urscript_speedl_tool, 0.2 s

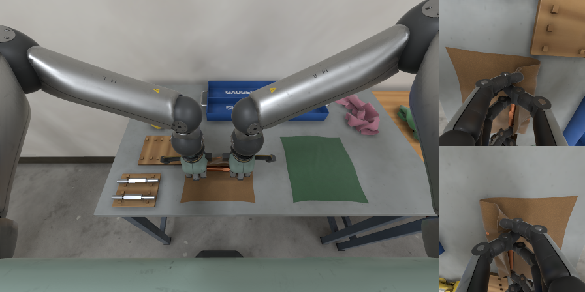R 67 577 314, 1 98 20, 1 20 -98, 0, tips 0 4 138, 23 -10 139, 0 16 149, -23 -5 142. L -75 579 312, 0 98 20, -1 -20 98, 0, tips 0 -5 138, 23 9 139, 0 -16 149, -23 5 142. Base. Head 0 54. Camera 623, 0 81 58, 100 0 0

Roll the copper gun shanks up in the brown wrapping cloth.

speedl(in_tool([0.003, 0.011, 0.006, 0.00, 0.00, 0.00]), a=5) # right
rq_move(255) # right
set_thumb([0.000, 0.000, 0.000]) # right
set_index([0.000, 0.000, 0.000]) # right
set_middle([0.000, 0.000, 0.000]) # right
set_ring([0.000, 0.000, 0.000]) # right
speedl(in_tool([0.000, -0.010, 0.006, 0.00, 0.00, 0.00]), a=5) # left
rq_move(255) # left
set_thumb([0.000, 0.000, 0.000]) # left
set_index([0.000, 0.000, 0.000]) # left
set_middle([0.000, 0.000, 0.000]) # left
set_ring([0.000, 0.000, 0.000]) # left
set_base([0.000, 0.000, 0.00])
set_head([0.00, 0.00])
